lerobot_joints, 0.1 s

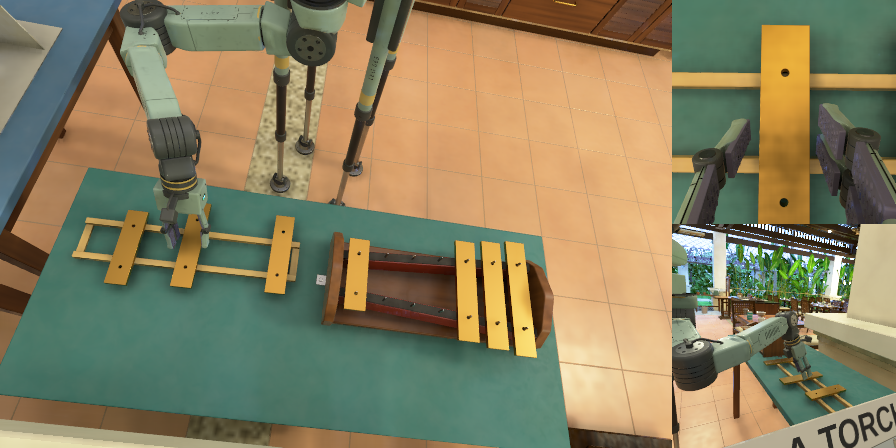R joints 72 83 -81 121 -103 81 30, 724 -52 810, 38 13 -91, 33 -94 0, 54. Torso joints 584. Base. Camera 906 266 1592, -41 -5 -91, -39 91 13
{"j1.pos": 71.6, "j2.pos": 83.1, "j3.pos": -80.9, "j4.pos": 121.4, "j5.pos": -103.0, "j6.pos": 80.5, "j7.pos": 29.7, "grip.pos": 45, "t1.pos": 584.1, "forward.pos": 0.0, "left.pos": 0.0, "turn_left.pos": 0.0}

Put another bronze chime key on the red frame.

{"j1.pos": 71.9, "j2.pos": 82.2, "j3.pos": -82.4, "j4.pos": 121.5, "j5.pos": -104.5, "j6.pos": 79.7, "j7.pos": 29.7, "grip.pos": 45, "t1.pos": 584.1, "forward.pos": 0.0, "left.pos": 0.0, "turn_left.pos": 0.0}
